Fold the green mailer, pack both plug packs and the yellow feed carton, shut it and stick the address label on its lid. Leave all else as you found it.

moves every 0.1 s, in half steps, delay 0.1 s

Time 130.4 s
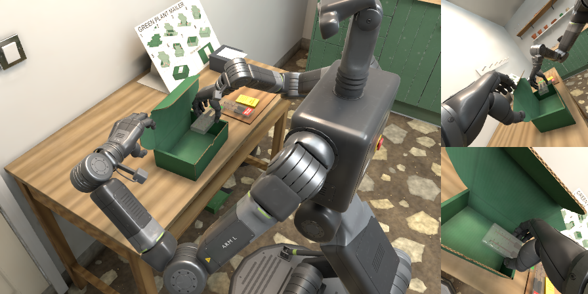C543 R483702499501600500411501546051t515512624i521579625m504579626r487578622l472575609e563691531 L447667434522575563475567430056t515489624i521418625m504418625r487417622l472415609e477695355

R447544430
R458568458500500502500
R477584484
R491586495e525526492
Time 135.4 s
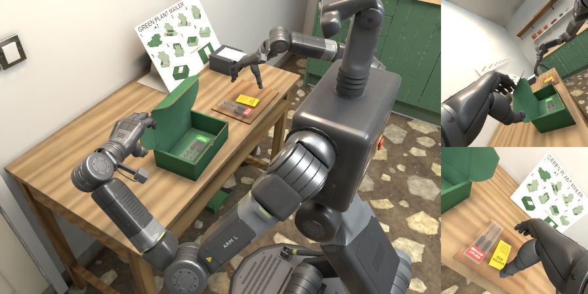C543 R522705555500600500411500545096t515490624i521604625m504604625r487604622l472601604e621672545 L447667434522574563475567430056t515489624i521418625m504418625r487417622l472415609e477695355

hold
hold
hold
R500530498500498500500
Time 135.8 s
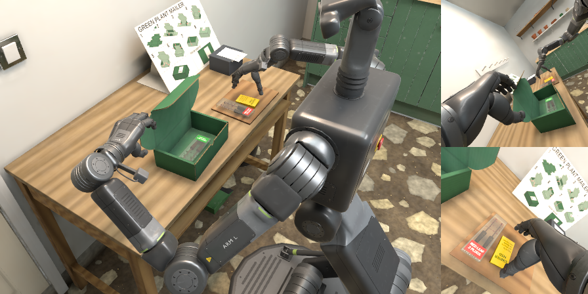C543 R523711556500600500411500545096t515490624i521604625m504604625r487604622l472601604e623673544 L447667434522574563475567430056t515489624i521418625m504418625r487417622l472415609e477695355

R500560500
R502572500
R502558500
R502534498
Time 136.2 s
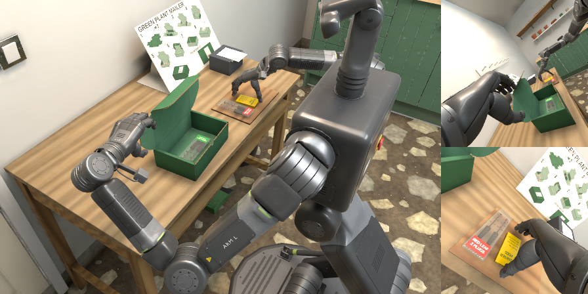C543 R523722556500600500410500544096t515490624i521604625m504604625r487604622l472601604e623676543 L447667434522575563475567430056t515489624i521418625m504418625r487417622l472415609e477695355

R500512498
R500500500
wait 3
Rt500505501i500495501m500497500r500498500l500497501
Rt500511501i500490501m500491500r500492500l500493503
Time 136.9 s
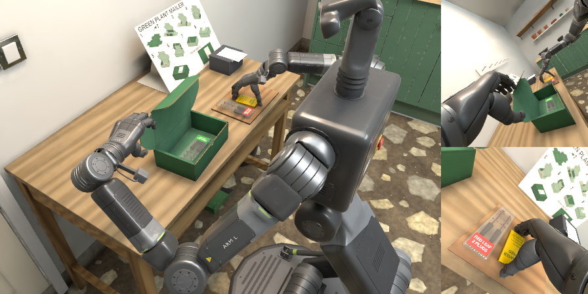C543 R523725556500600500410500544096t515490624i521604625m504604625r487604622l472601604e624678541 L447667434522575563475567430056t515489624i521418625m504418625r487417622l472415609e477695355

Rt500513500i500487500m500488500r500489500l500494503
Rt500510500i500490500m500488500r500489500l500495502
Rt500502501i500501500m500502500r500497500l499502499
Rt500507502i500501501
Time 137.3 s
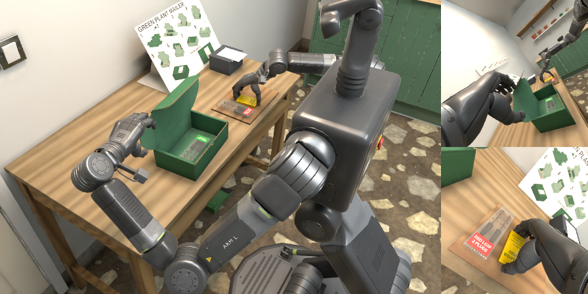C543 R523725556500600500410500544081t515498624i521594625m504594625r487593622l473592608e624678541 L447667434522575563475567430056t515489624i521418625m504418625r487417622l472415609e477695355

Rt500509502i500500501
Rt500509501i500495501m500497500l500499501
Rt499507500
Rm500497500
